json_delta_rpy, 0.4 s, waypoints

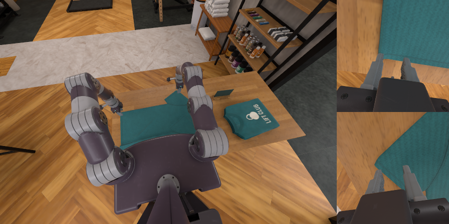R 600 -232 69, 1 0 -100, -100 1 -1, 39. L 482 273 69, -1 0 -100, -100 1 1, 36. Base. Camera 2 -14 869, 44 -10 -89, -21 -98 0

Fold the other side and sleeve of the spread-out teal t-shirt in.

{"right": {"position": {"x": 6.0, "y": 1.0, "z": -54.2}, "rotation": {"roll": 0.0, "pitch": 0.3, "yaw": -0.5}}, "left": {"position": {"x": 6.0, "y": 0.9, "z": -54.3}, "rotation": {"roll": 0.0, "pitch": 0.3, "yaw": -0.5}}}
